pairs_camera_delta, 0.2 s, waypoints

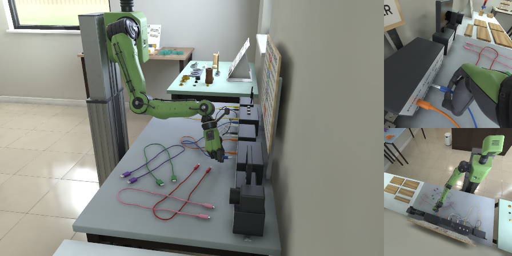R 128 129 1258, 38 78 50, -17 59 -79, 0, tips 19 37 106, 19 60 108, 7 45 62, -10 44 55. Base. Camera 663, 0 -91 -41

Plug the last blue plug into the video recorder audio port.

position x=+4 y=+0 z=+0 rotation rx=+0.0 ry=+0.2 rz=-0.5 grip=-1 thumb thumb_x=+1 thumb_y=+8 thumb_z=-4 index index_x=+1 index_y=-8 index_z=-4 middle middle_x=+0 middle_y=+0 middle_z=+0 ring ring_x=+0 ring_y=+0 ring_z=+0 | base forward=+0 left=+0 turn_left=+0.0
